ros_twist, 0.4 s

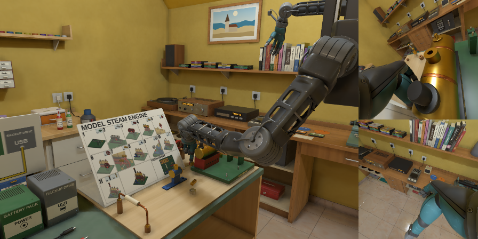R 492 -417 559, 36 33 -87, 4 -94 -34, 96, tips 15 -12 123, 21 106 124, 4 106 125, -13 107 122. L 559 230 40, 0 0 -100, -63 78 0, 18, tips 15 -24 124, 16 -69 125, 6 -44 74, -10 -40 66. Base. Camera -122 1103 503, 64 -73 -24, -75 -66 1

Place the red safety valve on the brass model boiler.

right_twist: {linear: {x: 0.000, y: 0.000, z: 0.000}, angular: {x: 0.00, y: 0.00, z: 0.00}}
right_gripper: {position: 0.096}
right_thumb: {thumb_x: 0.000, thumb_y: 0.000, thumb_z: 0.000}
right_index: {index_x: 0.000, index_y: 0.000, index_z: 0.000}
right_middle: {middle_x: 0.000, middle_y: 0.000, middle_z: 0.000}
right_ring: {ring_x: 0.000, ring_y: 0.000, ring_z: 0.000}
left_twist: {linear: {x: 0.000, y: 0.000, z: -0.030}, angular: {x: 0.00, y: 0.00, z: 0.00}}
left_gripper: {position: 0.018}
left_thumb: {thumb_x: 0.000, thumb_y: 0.000, thumb_z: 0.000}
left_index: {index_x: 0.000, index_y: 0.000, index_z: 0.000}
left_middle: {middle_x: 0.000, middle_y: 0.000, middle_z: 0.000}
left_ring: {ring_x: 0.000, ring_y: 0.000, ring_z: 0.000}
cmd_vel: {linear: {x: 0.000, y: 0.000}, angular: {z: 0.000}}
